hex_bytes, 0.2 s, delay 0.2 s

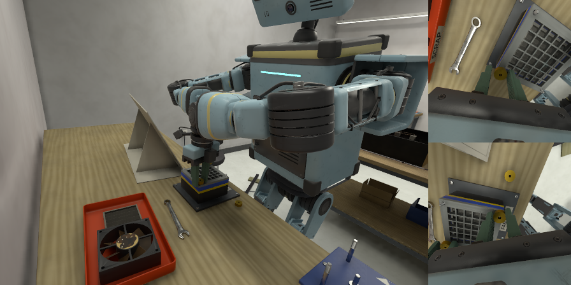R 8 342 740, 0 100 0, 49 0 87, 22. L -18 341 592, 0 100 0, 65 0 76, 30. Base. Camera 432, 3 34 94, 100 -8 0

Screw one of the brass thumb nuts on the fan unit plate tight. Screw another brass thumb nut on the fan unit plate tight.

8008008007F97FC31BA8E7FE7FE805802803307BA7800800800
